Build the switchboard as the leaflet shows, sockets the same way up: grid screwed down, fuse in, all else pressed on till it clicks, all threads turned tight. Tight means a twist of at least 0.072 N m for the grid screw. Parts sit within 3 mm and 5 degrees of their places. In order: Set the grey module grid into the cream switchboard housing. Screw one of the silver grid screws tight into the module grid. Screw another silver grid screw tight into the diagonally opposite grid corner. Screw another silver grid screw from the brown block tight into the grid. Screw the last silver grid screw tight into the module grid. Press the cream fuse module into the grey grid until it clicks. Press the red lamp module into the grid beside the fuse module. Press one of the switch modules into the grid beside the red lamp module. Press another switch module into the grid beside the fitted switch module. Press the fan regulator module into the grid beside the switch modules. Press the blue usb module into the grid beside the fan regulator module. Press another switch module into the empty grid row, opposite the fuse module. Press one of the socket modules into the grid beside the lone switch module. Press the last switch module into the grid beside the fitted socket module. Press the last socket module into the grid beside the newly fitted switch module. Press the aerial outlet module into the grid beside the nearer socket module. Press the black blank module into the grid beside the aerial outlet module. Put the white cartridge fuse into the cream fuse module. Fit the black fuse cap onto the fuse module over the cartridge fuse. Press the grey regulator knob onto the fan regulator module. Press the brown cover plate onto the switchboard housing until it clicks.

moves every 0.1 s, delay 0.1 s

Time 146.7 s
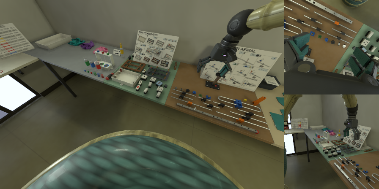C551 R596587362500600500405500531112e628477259

hold
B500500502
B500500508
B500500516
B500500524
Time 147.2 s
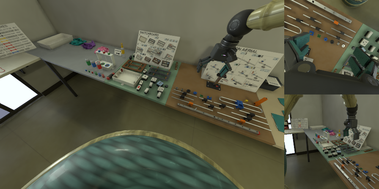C551 R596587362500600500405500531112e628477259

R498500501 B500500532
B500500539
B500500546
B500500553
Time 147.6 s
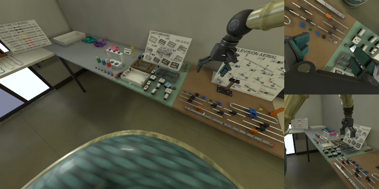C551 R596587363500600500405500531112e628477259

R499500501 B500500559
B500500565
B500500570
R498499500 B500500574
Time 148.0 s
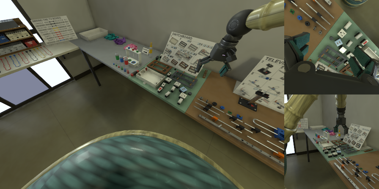C551 R596587363500600500405500531112e628477260

B500500577
B500500580
B500500583
B500500584
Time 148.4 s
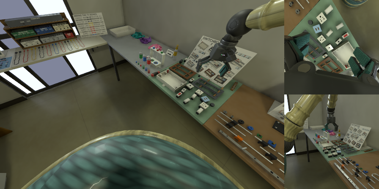C551 R596587363500600500405500531112e628477260

B500500584
B500500584
B500500583
B500500581
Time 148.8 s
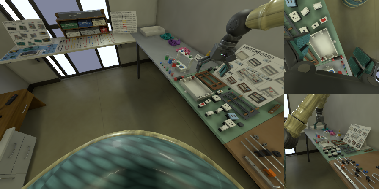C551 R596587363500600500405500531112e628477260

B500500578
B500500575
R500500500 B500500571
B500500566
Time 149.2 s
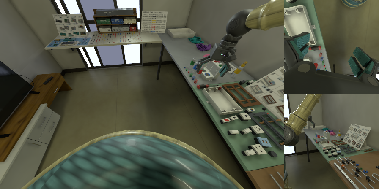C551 R596587363500600500405500531112e628477260

B500500560
B500500554
R500499499 B500500548
B500500541
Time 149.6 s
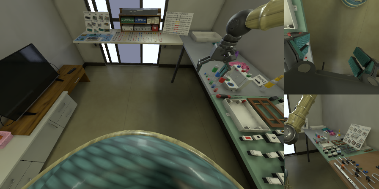C551 R596587363500600500405500531112e628477260

B500500534
R500500499 B500500526
R501500499 B500500518
B500500510
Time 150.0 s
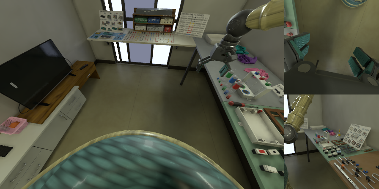C551 R596587362500600500405500531112e628477259

R501499499 B502500503
B508500500
B517500500
B526500500
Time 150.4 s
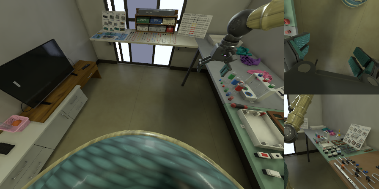C551 R596587363500600500405500531112e628477260

B535500500
B543500500
B550500500
B557500500
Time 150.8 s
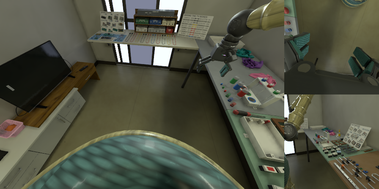C551 R596587362500600500405500531112e628477259

B563500500
B566500500
B569500501
B570500501
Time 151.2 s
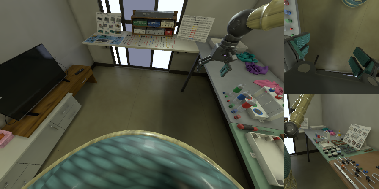C551 R596587362500600500405500531112e628477259

B570500501
B568500501
B565500500
B561500500
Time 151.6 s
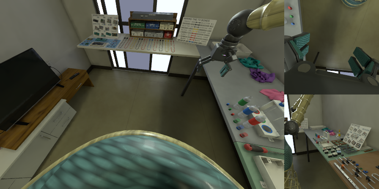C551 R596587362500600500405500531112e628477259

B556500501
B549500501
B541500500
B533500500
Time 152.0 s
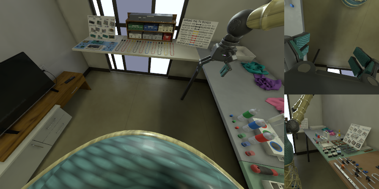C551 R596587362500600499405500531112e628477259

B524500500
B514500500
hold
B501500495
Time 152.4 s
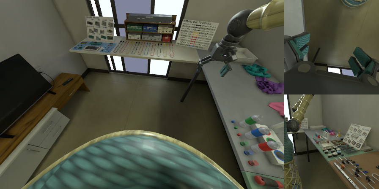C551 R596587362500600499405500531112e628477259

B500500486
B499500477
R501501499 B499500469
B500500461
